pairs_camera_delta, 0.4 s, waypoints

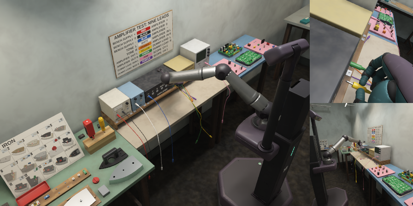R 141 -121 1984, -4 52 86, 76 -54 36, 0, tips 18 36 107, 19 55 108, 6 44 65, -10 43 57, -22 41 52. Base. Camera 2113, -6 -76 -65

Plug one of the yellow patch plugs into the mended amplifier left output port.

position x=-7 y=-5 z=+3 rotation rx=-0.1 ry=-0.1 rz=-0.1 thumb thumb_x=+1 thumb_y=+4 thumb_z=-1 index index_x=-1 index_y=-3 index_z=-2 middle middle_x=+0 middle_y=+0 middle_z=+0 ring ring_x=+0 ring_y=+0 ring_z=+0 little little_x=+1 little_y=+0 little_z=+1 | base forward=+0 left=+1 turn_left=+0.0
